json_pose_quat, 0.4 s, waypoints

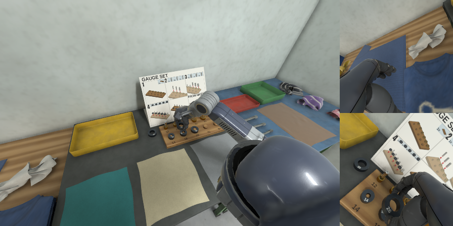R 448 -354 113, 0 1 -100, 100 -6 0, 40, tips 15 19 124, 23 74 125, 6 74 125, -10 42 56, -22 42 51. L 372 441 223, 0 0 -100, -98 -21 0, 96, tips 15 12 123, 21 -106 124, 4 -106 125, -13 -107 122, -28 -104 102. Base. Head -34 41. Camera 102 -47 600, 62 -42 -66, -56 -83 0
{"right": {"position": [0.448, -0.354, 0.113], "rotation": [0.002, -0.729, -0.684, -0.002], "gripper": 0.040, "thumb": [0.015, 0.019, 0.124], "index": [0.023, 0.074, 0.125], "middle": [0.006, 0.074, 0.125], "ring": [-0.010, 0.042, 0.056], "little": [-0.022, 0.042, 0.051]}, "left": {"position": [0.372, 0.441, 0.223], "rotation": [0.001, 0.777, -0.630, 0.000], "gripper": 0.096, "thumb": [0.015, 0.012, 0.123], "index": [0.021, -0.106, 0.124], "middle": [0.004, -0.106, 0.125], "ring": [-0.013, -0.107, 0.122], "little": [-0.028, -0.104, 0.102]}, "base": [0.000, 0.000, 0.000], "head": [-0.597, 0.723]}

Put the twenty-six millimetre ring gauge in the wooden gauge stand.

{"right": {"position": [0.416, -0.512, 0.104], "rotation": [-0.003, -0.757, -0.653, -0.002], "gripper": 0.025, "thumb": [0.017, 0.047, 0.117], "index": [0.022, 0.060, 0.122], "middle": [0.006, 0.060, 0.121], "ring": [-0.011, 0.043, 0.056], "little": [-0.021, 0.041, 0.051]}}
